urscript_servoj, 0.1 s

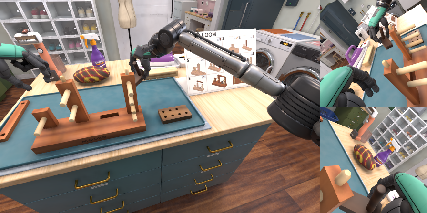R joints 89 21 -69 76 66 -56 8, 651 36 161, 23 9 -97, 68 69 23, 28, tips 15 24 124, 24 68 125, 6 67 125, -10 41 57, -22 41 52. L joints 93 76 -70 90 120 -67 -41, 533 335 200, 13 -17 -98, -60 77 -22, 36, tips 15 -21 124, 24 -72 125, 7 -72 125, -10 -40 66, -21 -39 60. Torso joints 244. Base. Head -4 33. Camera 144 -6 417, 76 -6 -65, -7 -100 1
servoj([1.5602, 0.3675, -1.2121, 1.3324, 1.1578, -0.9744, 0.1362]) # right
rq_move(180) # right
set_thumb([0.015, 0.024, 0.124]) # right
set_index([0.024, 0.068, 0.125]) # right
set_middle([0.006, 0.067, 0.125]) # right
set_ring([-0.010, 0.041, 0.057]) # right
set_little([-0.022, 0.041, 0.052]) # right
servoj([1.6220, 1.3337, -1.2145, 1.5641, 2.0955, -1.1753, -0.7150]) # left
rq_move(159) # left
set_thumb([0.015, -0.021, 0.124]) # left
set_index([0.024, -0.072, 0.125]) # left
set_middle([0.007, -0.072, 0.125]) # left
set_ring([-0.010, -0.040, 0.066]) # left
set_little([-0.021, -0.039, 0.060]) # left
set_torso([0.244])
set_base([0.000, 0.000, 0.0000])
set_head([-0.0672, 0.5771])

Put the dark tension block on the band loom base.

servoj([1.6415, 0.3360, -1.2546, 1.4061, 1.1015, -0.9542, 0.0913]) # right
rq_move(219) # right
set_thumb([0.018, 0.050, 0.116]) # right
set_index([0.023, 0.055, 0.122]) # right
set_middle([0.006, 0.055, 0.120]) # right
set_ring([-0.010, 0.042, 0.057]) # right
set_little([-0.022, 0.042, 0.051]) # right
servoj([1.5914, 1.3244, -1.2248, 1.4991, 2.1092, -1.2164, -0.8105]) # left
rq_move(157) # left
set_thumb([0.016, -0.020, 0.124]) # left
set_base([0.000, 0.000, 0.0001])
